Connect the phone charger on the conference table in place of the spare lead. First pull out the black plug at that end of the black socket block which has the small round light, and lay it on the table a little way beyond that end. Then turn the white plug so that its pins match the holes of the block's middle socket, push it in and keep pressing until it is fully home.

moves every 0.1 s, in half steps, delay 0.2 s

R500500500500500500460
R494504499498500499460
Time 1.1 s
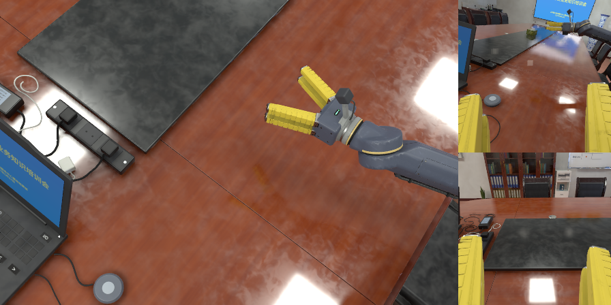C566 R560727385421517559561511579110e688723321 L479734212534513593591470471110e506740087

R484508497499500497460
R467516496497500492500
R446526493494498489500
R426538489493498486460
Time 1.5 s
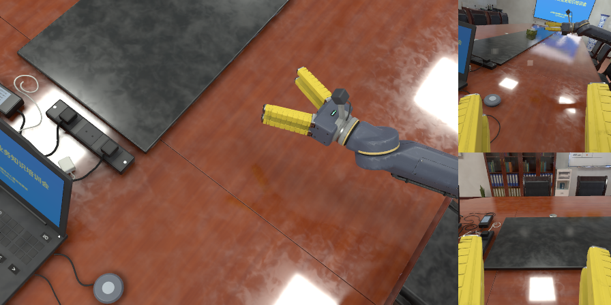C566 R558728384421519559561511578110e687724322 L479734212534513593591470471110e506740087

R414544487492498483460
R410546486490498482500e414478564
R410546486489498482500
R418542487490498482500
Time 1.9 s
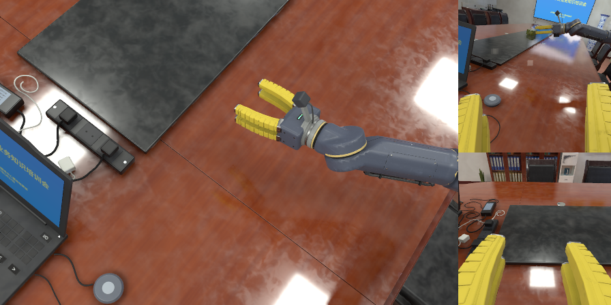C566 R541737382423531556561509579063e674721333 L479734212535513593591470471110e506740087

R432534491491498485500
R441530491492498488500
R441532491492498488500e431530508
R434536490493498486500e422570489
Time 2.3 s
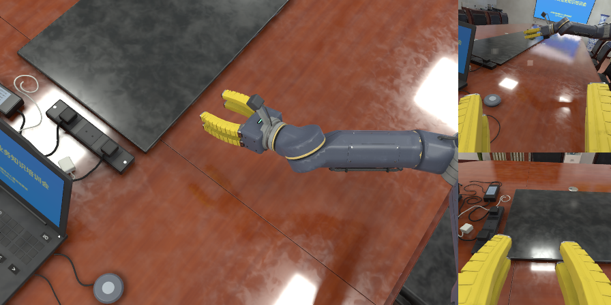C566 R524746380427543553561507579057e655716345 L479734212535513593591470471110e506740087

R426538489491498485500e411574484
R416542486490498482500e396558486
R410546486490498482500e388546487
R406546484490498482500e385538483
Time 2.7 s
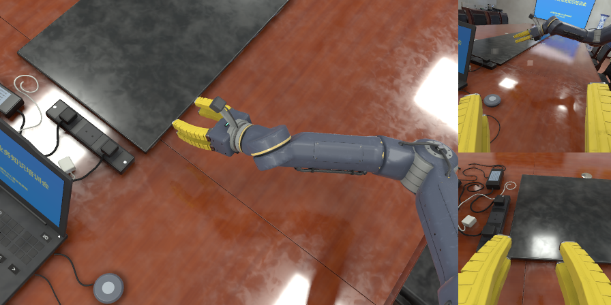C566 R508754378432554549561505579057e638727344 L479734212535513593591470471110e506740087

R408546485490498482500e383530478
R408546485490498482500e383524474
R408546485490498482500e382516469
R416542486492498483500e393508470
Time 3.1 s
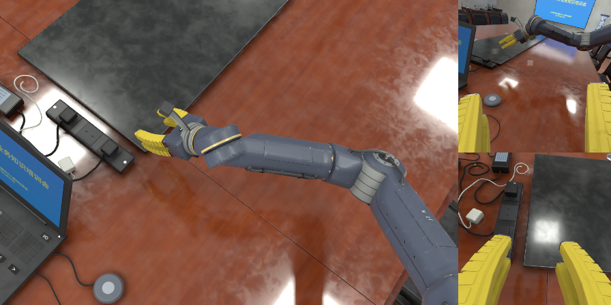C566 R488764374439566544560502580057e612736341 L479734212535513593591470471110e506740087

R431536489493498486500e408502472
R453526492495500491500
R471516496498500495500
R487508499499500497500
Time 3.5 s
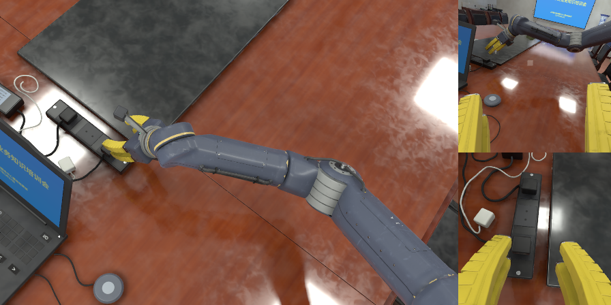C566 R470773372447575538558500581057e588738334 L479734212534513593591470471110e506740087

hold
hold
R500500500
hold
R498504499
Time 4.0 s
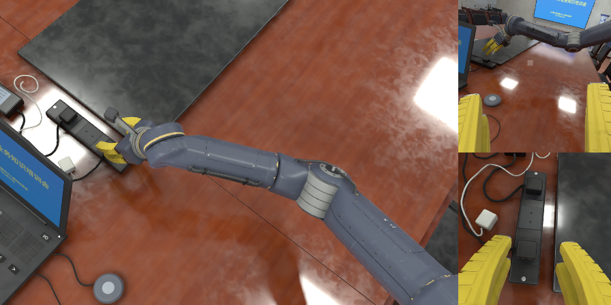C566 R468774371448577538559500581057e583737332 L479734212534513593591470471110e506740087

R495514502
R488526503500502500500
R479538504
R477544503
R483540503
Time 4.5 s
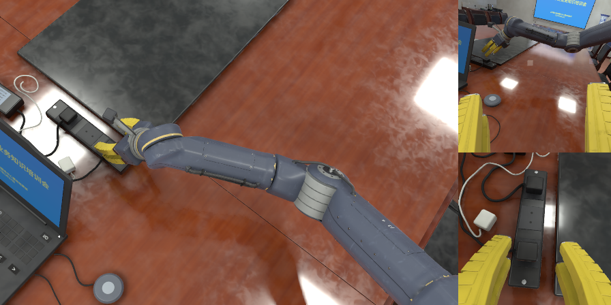C566 R466777372448577538559500581057e581738331 L479734212534513593591470471110e506740087

R489532500
R496526498
R500518500
hold
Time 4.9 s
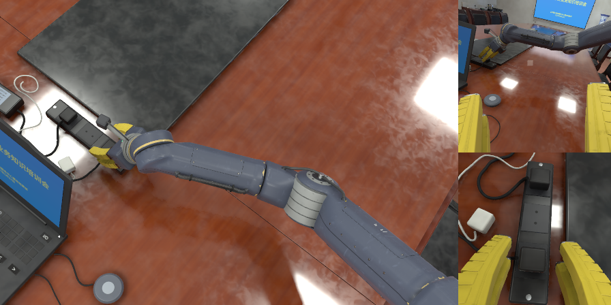C566 R462786372448577538559500581057e576739328 L479734212534513593591470471110e506740087

hold
R500500500500500500460
R500500500500502500460
R500500500500500500460
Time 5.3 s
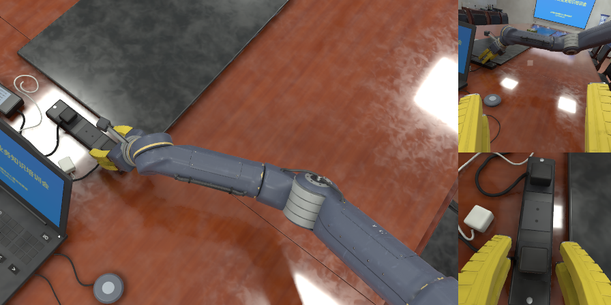C566 R462788372448577538559500581057e576740327 L479734212534513593591470471110e506740087

hold
hold
hold
hold
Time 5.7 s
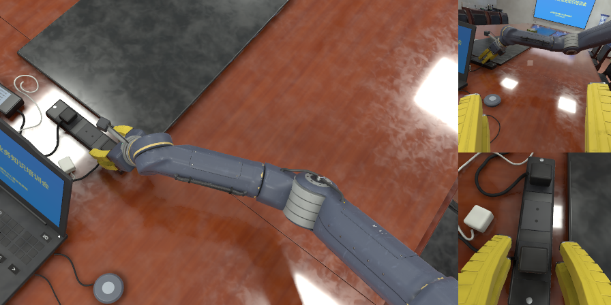C566 R462788372448577538559500581057e576740327 L479734212534513593591470471110e506740087

R500500500500500500464
hold
hold
hold
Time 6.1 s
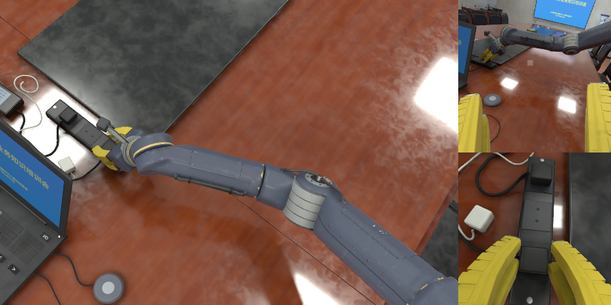C566 R462788372448577538559500581034e576740327 L479734212534513593591470471110e506740087

hold
hold
hold
R499496502
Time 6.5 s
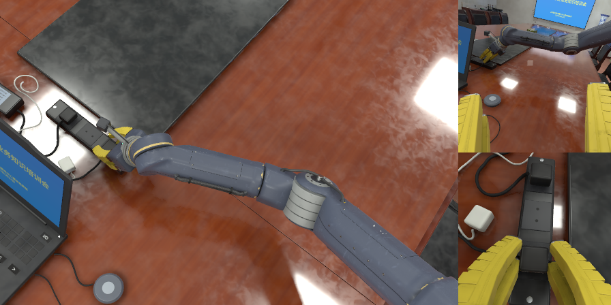C566 R462788372448577538559500580032e576740327 L479734212534513593591470471110e506740087

R499488502
R499474502499500502500
R499460502
R500464500
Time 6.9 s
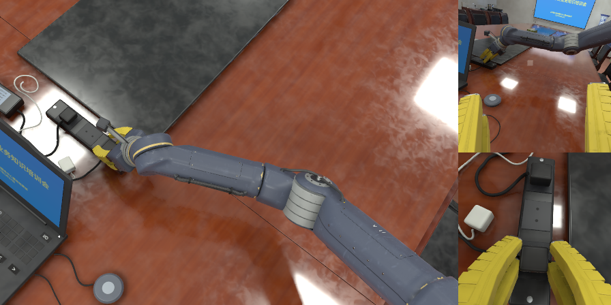C566 R462788372449577539560499580032e576740327 L479734212534513593591470471110e506740087

R500478500
R500486500
R500496500
hold
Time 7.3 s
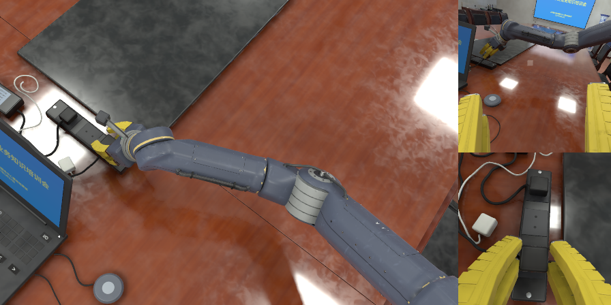C566 R463780372448576538559500580032e577738329 L479734212534513593591470471110e506740087

hold
R508500493
R517498486
R535498476e538520504
R549498465
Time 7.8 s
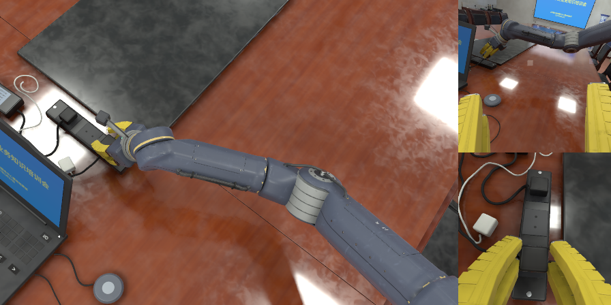C566 R463780371448576538559500580032e578738329 L479734212534513593591470471110e506740087

R562498455
R569498450
R565506453
R556514459
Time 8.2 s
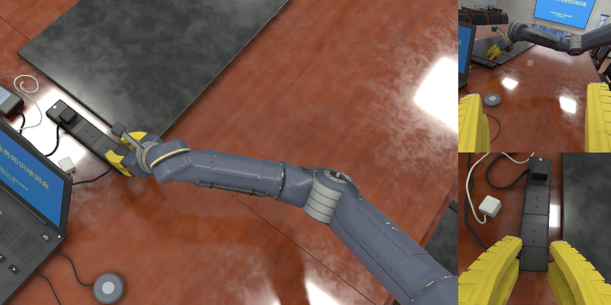C566 R473780364448576539560500580032e589742331 L479734212534513593591470471110e506740087

R537532471
R521548483e520522485
R510558493
R503554499500502500500
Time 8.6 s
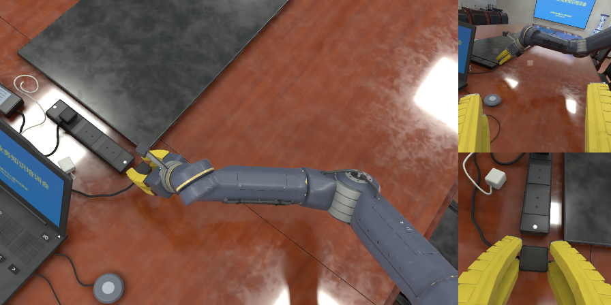C566 R485783355448576538559500580032e602746332 L479734212534513593591470471110e506740087

R500540500
R500524500
hold
R501506498
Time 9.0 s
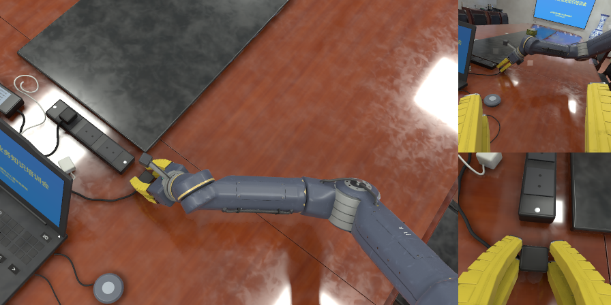C566 R486794355448576539560500580032e603750329 L479734212534513593591470471110e506740087

hold
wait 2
R498504499501500498524
hold
R499502497500498500500
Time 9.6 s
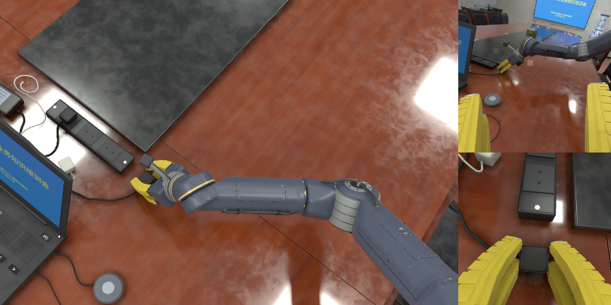C566 R487795355448576539560500580032e603750329 L479734212534513593591470471110e506740087

hold
hold
hold
hold
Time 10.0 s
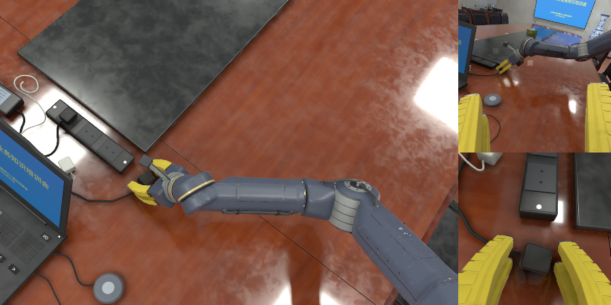C566 R486795354448576538560500580057e603750329 L479734212534513593591470471110e506740087

R503490497
R507478494
R508462497
R505450498
